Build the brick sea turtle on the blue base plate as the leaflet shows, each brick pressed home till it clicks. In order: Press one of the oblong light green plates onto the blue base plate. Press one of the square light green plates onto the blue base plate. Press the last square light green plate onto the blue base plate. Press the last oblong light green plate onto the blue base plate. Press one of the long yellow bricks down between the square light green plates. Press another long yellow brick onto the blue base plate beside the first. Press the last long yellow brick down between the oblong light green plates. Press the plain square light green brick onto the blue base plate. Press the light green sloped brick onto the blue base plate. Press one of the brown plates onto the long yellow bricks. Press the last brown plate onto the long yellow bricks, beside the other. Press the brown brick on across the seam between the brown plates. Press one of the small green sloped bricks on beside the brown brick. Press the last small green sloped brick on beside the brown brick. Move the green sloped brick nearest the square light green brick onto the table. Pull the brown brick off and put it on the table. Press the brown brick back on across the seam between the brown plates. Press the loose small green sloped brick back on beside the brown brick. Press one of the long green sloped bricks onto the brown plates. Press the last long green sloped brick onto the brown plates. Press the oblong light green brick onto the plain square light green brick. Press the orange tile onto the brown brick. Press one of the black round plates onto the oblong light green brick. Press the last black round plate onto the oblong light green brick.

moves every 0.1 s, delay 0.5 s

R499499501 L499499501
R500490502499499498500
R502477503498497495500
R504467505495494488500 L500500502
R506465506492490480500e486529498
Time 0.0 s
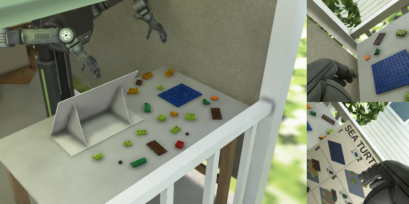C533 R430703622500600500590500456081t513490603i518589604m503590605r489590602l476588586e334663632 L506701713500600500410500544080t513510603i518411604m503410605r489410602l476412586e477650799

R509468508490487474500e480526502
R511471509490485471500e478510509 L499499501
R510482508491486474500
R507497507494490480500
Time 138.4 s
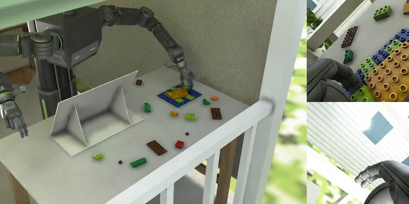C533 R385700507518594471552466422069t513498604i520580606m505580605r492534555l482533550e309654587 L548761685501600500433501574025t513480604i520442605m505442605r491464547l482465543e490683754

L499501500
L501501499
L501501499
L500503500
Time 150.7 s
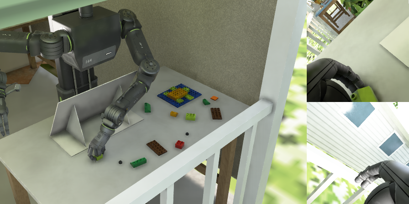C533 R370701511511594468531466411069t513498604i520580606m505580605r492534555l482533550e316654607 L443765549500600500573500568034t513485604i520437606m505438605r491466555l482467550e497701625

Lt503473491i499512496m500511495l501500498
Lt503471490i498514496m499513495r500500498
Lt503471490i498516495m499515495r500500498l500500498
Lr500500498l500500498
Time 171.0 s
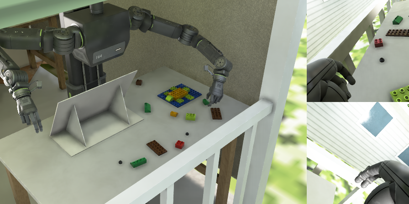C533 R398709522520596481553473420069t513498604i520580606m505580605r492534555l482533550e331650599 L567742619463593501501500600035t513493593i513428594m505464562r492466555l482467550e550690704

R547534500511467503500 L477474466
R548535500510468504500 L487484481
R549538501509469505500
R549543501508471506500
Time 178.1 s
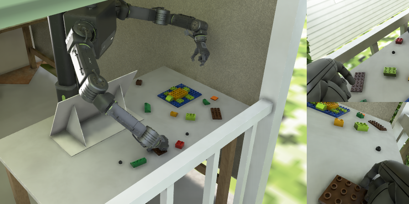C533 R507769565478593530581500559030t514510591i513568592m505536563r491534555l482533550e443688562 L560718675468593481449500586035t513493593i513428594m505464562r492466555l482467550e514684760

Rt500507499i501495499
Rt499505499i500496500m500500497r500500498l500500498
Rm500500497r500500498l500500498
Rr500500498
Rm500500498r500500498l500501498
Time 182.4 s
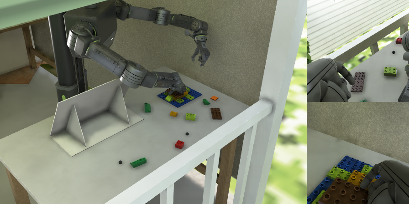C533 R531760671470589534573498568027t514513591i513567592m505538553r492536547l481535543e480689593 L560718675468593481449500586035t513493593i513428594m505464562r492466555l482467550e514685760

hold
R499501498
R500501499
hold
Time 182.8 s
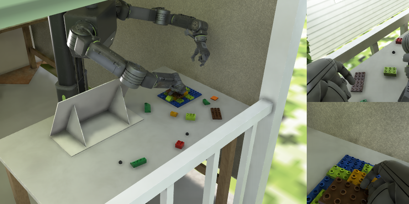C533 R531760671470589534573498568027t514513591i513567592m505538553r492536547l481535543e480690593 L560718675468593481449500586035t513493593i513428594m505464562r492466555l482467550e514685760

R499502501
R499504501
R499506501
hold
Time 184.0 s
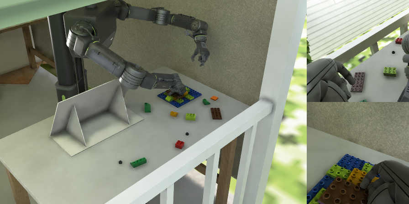C533 R532761671470589535573498568028t515512591i514566591m505538553r492536547l481535543e480691594 L560718675468593481449500586035t513493593i513428594m505464562r492466555l482467550e514685759

R499497500t500497500i500503500
R498495500t500497501i500503501
R498492500499500499500t501496503i500504503m500500501r500500501l500500501
R498490500498500498500t500497502i499503503m500499504l501499503e506485500
R499491500496501498500t499498502m500498506r500498505l500499502e507482501
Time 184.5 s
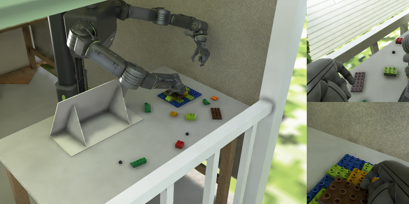C533 R531761671470589535573498568028t515512591i514566591m505538553r492536547l481535543e480691593 L560719675467593481449500586035t513493593i513428594m505464562r492466555l482467550e514685760

R499494500496501498500t497503498i499497498m500499508r500498508l501498506e507484502
R499497500496501498500t499510497i501491497e506488503
R498499500496501497500t500513497i502489498
R498500500i501490500r500500501
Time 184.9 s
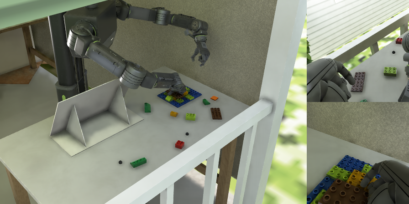C533 R531759671470589534573498568034t516507593i513571593m505538553r492536548l481535543e481688593 L560718675468593481449500586035t513493593i513428594m505464562r492466555l482467550e514685760

R498501500498500499500t500503500i501495500
R499502500i500496500
R499503500499500499500
R499504500t500501500
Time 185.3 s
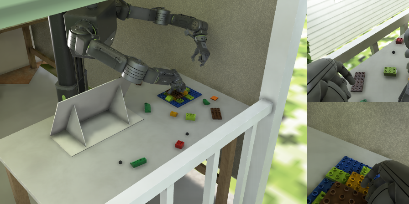C533 R532758671473592530574499568026t514512591i513566592m505537562r492534555l482533549e483682593 L560718675468593481449500586035t513493593i513428594m505464562r492466555l482467550e514684760

R499505500t500503500
R499505500500500500500t500503499i500497499r500500499
R498505500t500502500i500499500
R498507500t500501500i500499500
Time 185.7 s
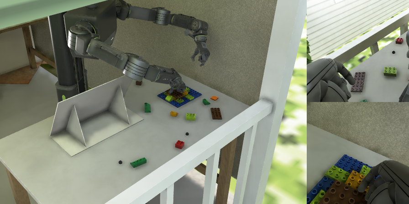C533 R531758671474592528574500567017t514518591i514558592m505537562r492534556l482533550e484681594 L560718675468593481449500586035t513493593i513428594m505464562r492466555l482467550e514684760

R497509500t500504499i500497499m500500499r500500499l500500499
R497510500t500506499i501495499m500500497r500500497l501500498
R498512501
R498514502m500500497l501500498
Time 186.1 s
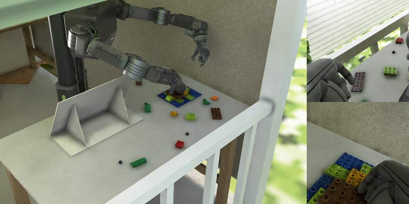C533 R532760671475593528574500567013t514521590i514556591m505537562r492534555l482533550e484682594 L560718675468593481449500586035t513493593i513428594m505464562r492466555l482467550e514684760

R498515502t499503501i500500502m500500497r500500498l500500498
R497516501t498501502i499502503r500500498
R497516500i499504504m500500497r500500498l500501498
R496516500t498498503m500500499r500501499l500501499
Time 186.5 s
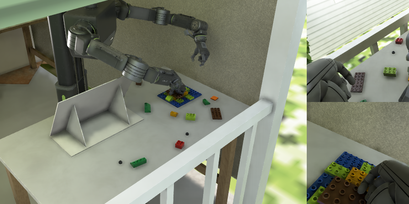C533 R532761671475593528574499567010t515523588i515554589m505537561r492534554l482533549e483683594 L559718675468593481449500586035t513493593i513428594m505464562r492466555l482467550e514684760

Ri498506504m500500501l500501500
Rt497497504i498506505m500500502r500501501l500500501
Rm500500503r500500502l500500502
hold
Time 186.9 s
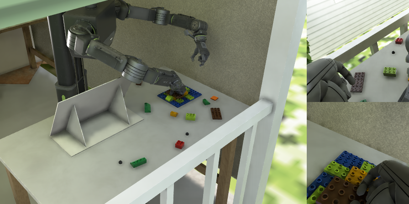C533 R532762671476593528574499567004t517526587i516549587m505537557r492534551l482533546e483685595 L559718675468593481449500586035t513493593i513428594m505464562r492466555l482467550e514685759

R496513500t497496504m500500502r500500502l500500502
R497506501
R498498501500500500500i498506505m500500501r500500501
R498495501i498507505m500500501r500499501
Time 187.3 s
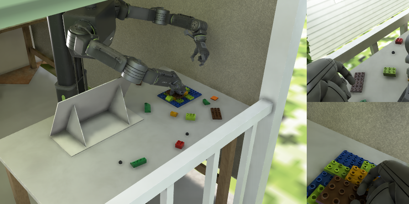C533 R532762671476593528574499567004t517527586i516550586m505537558r492534552l482534547e483686595 L559718675468593481449500586035t513493593i513428594m505464562r492466555l482467550e514685759

R498491500t497494503i498508504m500500502r500500501l500500501
R496479496t498495502i499506502r500500502l500499502
R494465489m500500502l500500501e498473485
R488457472
R482458454l501500500
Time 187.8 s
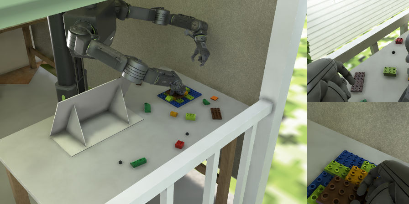C533 R532762671475593528574499567004t517526587i516550587m505537560r492534553l482534548e483685595 L560719675468593481449500586035t513493593i513428594m505464562r492466555l482467550e514685759

R476462440
R474466434e454486450
R473469433e448488453
R473471433e446491459
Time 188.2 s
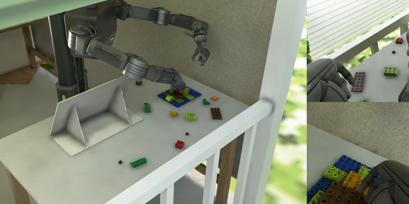C533 R531753669476593528574499567015t514520591i514559591m505537562r492534555l482533550e482676589 L560718675468593481449500586035t513493593i513428594m505464562r492466555l482467550e514684760

R473471433500501500500e443492464
R473471432500504498500
R473471433499511496500
R473472435498517493500
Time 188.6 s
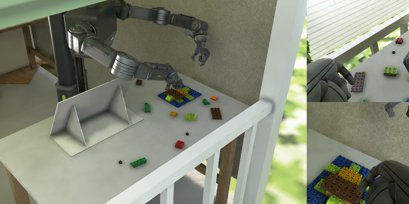C533 R524740648477593528574498567015t514520591i514559591m505537562r492534555l483533550e466669571 L560718675468593481449500586035t513493593i513428594m505464562r492466555l482467550e514684760

R474473438497522491500
R474474441496525489500
R475475443495527489500
R476476445494528488500
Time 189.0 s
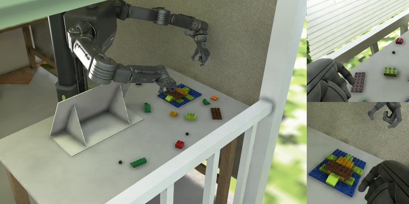C533 R515730625480593529577497564015t514520591i514559591m505537562r492534555l483533550e444665558 L560718675467593481449500586035t513493593i513428594m505464562r492466555l482467550e514684760

R476476446492529489500
R476476447492529489500e439508515
R476476447491528490500e445510517
R476476446490528491500e453511518
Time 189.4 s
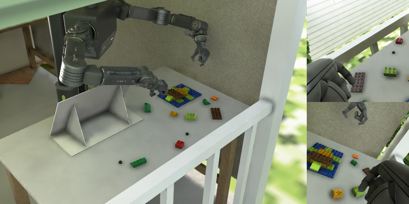C533 R507721602499596528590489542015t514520591i514559591m505537562r492534555l483533550e416664554 L560718675468593481449500586035t513493593i513428594m505464562r492466555l482467550e514684760

R476475443490526492500e460512519
R476475442490524493500
R479477449492519495500
R483483460495513497500
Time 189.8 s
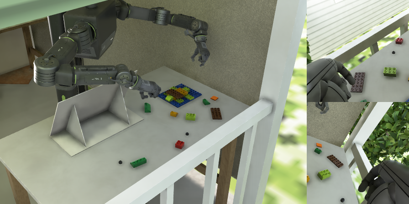C533 R499712583520597517597478510015t514520591i514559591m505537562r492534555l483533550e393667558 L560718675467593481449500586035t513493593i513428594m505464562r492466555l482467550e514685759

R490489476497507499500
hold
hold
R499499500
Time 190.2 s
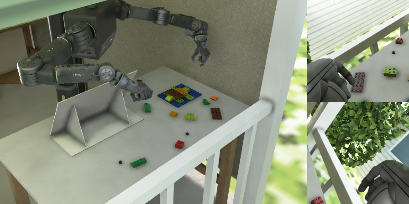C533 R493705565531595500594469486015t514520591i514559591m505537562r492534555l483533550e382670564 L560718675468593481449500586035t513493593i513428594m505464562r492466555l482467550e514684759

hold
hold
hold
hold
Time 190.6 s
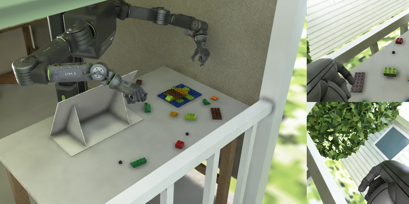C533 R489700554533594492591466477015t514520591i514559591m505537562r492534555l483533550e378670566 L560718675468593481449500586035t513493593i513428594m505464562r492466555l482467550e514684759

L499499502
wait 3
B500500499
B501496490
B502489474
B503482457
B504476444
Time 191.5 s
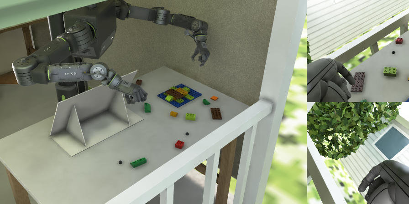C533 R488700553533594491591466477015t514520591i514559591m505537562r492534555l483533550e378670566 L560718675468593481449500586035t513493593i513428594m505464562r492466555l482467550e514684760

B505474438
B505474439
B504477446
B503483459
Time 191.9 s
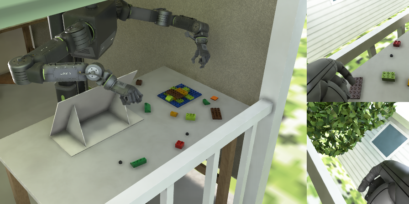C533 R479700546532594489589466470015t514520591i514559591m505537562r492534555l483533550e369670565 L559718662466593483455500589035t513493593i513428594m505464562r492466555l482467550e519684748

B501491476
hold
L501500504
hold
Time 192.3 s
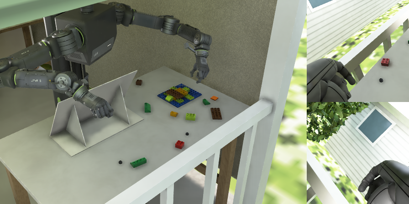C533 R451701524530594484583466455015t514520591i514559591m505537562r492534555l483533550e347670564 L550718624464593490472500596035t513493593i513428594m505464562r492466555l482467550e527684718

hold
hold
hold
hold
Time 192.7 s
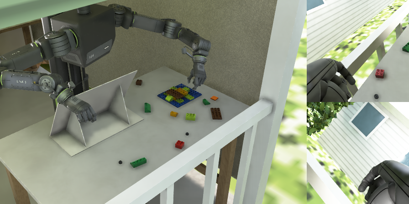C533 R444700521529594482581466452015t514520591i514559591m505537562r492534555l483533550e342670565 L547718617464593491476500597035t513493593i513428594m505464562r492466555l482467550e528684711

hold
hold
hold
hold
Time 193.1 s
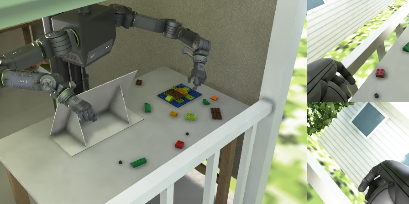C533 R444700521529594482581466452015t514520591i514559591m505537562r492534555l483533550e342670565 L547718617464593491476500597035t513493593i513428594m505464562r492466555l482467550e528684711

L510510505500497500500
L521520509500493500500
L529530513500484500500
L530532514500476500500
L529532514500470499500
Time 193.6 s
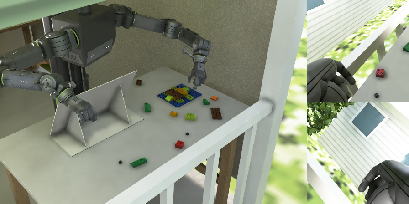C533 R444700521529594482581466452015t514520591i514559591m505537562r492534555l483533550e342670565 L547718617463593491476500597035t513493593i513428594m505464562r492466555l482467550e528684711

L526529514499468499500
L524528513499467499500
L522526512499467499500
L522526512500467500500
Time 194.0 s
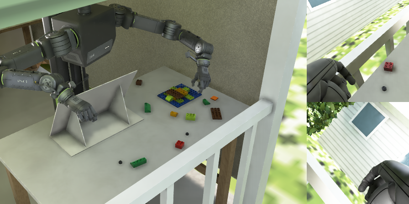C533 R445700521529594482581466452015t514520591i514559591m505537562r492534555l483533550e342670565 L556727620465593486460499592035t513493593i513428594m505464562r492466555l482467550e526687713

L522525512500467500500
L522526512500467499500e495512497
L522527511500466499500e495515492
L524530512500467499500
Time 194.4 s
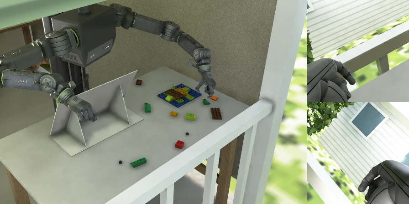C533 R444700521529594482581466452015t514520591i514559591m505537562r492534555l483533550e342670565 L566738624474593473428500570035t513493593i513428594m505464562r492466555l482467550e525690718

L525532512500468499500
L522531511500474499500
L516529508500481499500
L508518505500489499500
